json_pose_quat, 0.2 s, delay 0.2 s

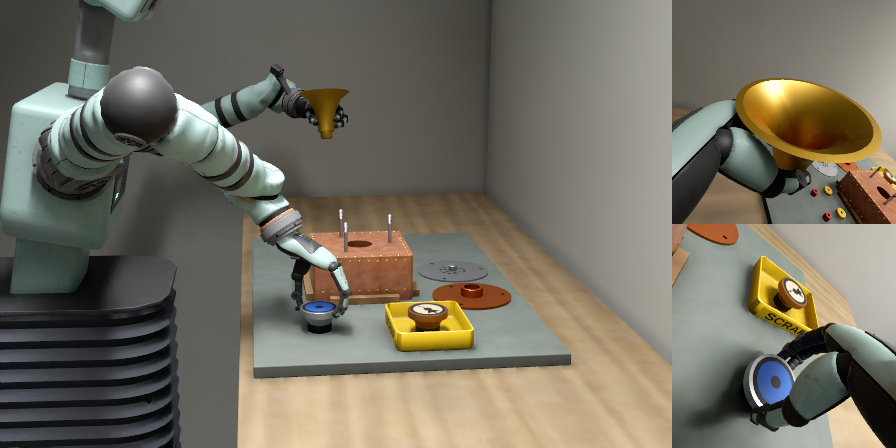R 438 -322 896, 0 0 -100, 87 -50 0, 50, tips 13 7 105, 20 70 105, 5 70 105. L 498 303 1078, 0 -95 -31, -100 0 0, 28, tips 13 -19 104, 20 -59 105, 6 -60 105. Base. Camera 349 -1661 1363, 8 97 -25, 100 -9 -1
{"right": {"position": [0.438, -0.322, 0.896], "rotation": [0.002, 0.866, 0.500, -0.001], "gripper": 0.050, "thumb": [0.013, 0.007, 0.105], "index": [0.020, 0.070, 0.105], "middle": [0.005, 0.070, 0.105]}, "left": {"position": [0.498, 0.303, 1.078], "rotation": [0.414, 0.572, -0.572, 0.417], "gripper": 0.028, "thumb": [0.013, -0.019, 0.104], "index": [0.020, -0.059, 0.105], "middle": [0.006, -0.060, 0.105]}, "base": [0.000, 0.000, 0.000]}

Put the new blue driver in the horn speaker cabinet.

{"right": {"position": [0.438, -0.321, 0.901], "gripper": 0.036, "thumb": [0.015, 0.035, 0.100], "index": [0.019, 0.055, 0.103], "middle": [0.005, 0.055, 0.102]}, "left": {"position": [0.498, 0.303, 1.079], "gripper": 0.013, "thumb": [0.014, -0.032, 0.101], "index": [0.020, -0.053, 0.104], "middle": [0.005, -0.053, 0.103]}}
